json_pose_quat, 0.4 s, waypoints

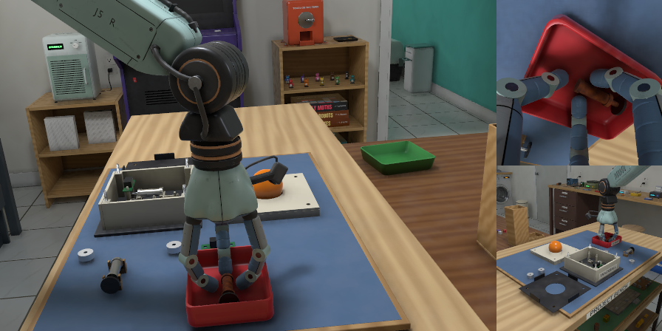R 574 -223 29, 0 -4 -100, 3 -100 4, 27, tips 0 -21 147, 19 11 147, -19 10 146. Base. Camera 583 -799 388, 4 94 -35, 100 -7 -6
{"arm": {"position": [0.574, -0.223, 0.029], "rotation": [0.020, 1.000, 0.014, -0.002], "gripper": 0.027, "thumb": [0.000, -0.021, 0.147], "index": [0.019, 0.011, 0.147], "middle": [-0.019, 0.010, 0.146]}, "base": [0.000, 0.000, 0.000]}

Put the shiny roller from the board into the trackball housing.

{"arm": {"position": [0.568, -0.221, 0.068], "rotation": [0.007, 1.000, 0.014, 0.001], "thumb": [0.000, -0.021, 0.146]}}
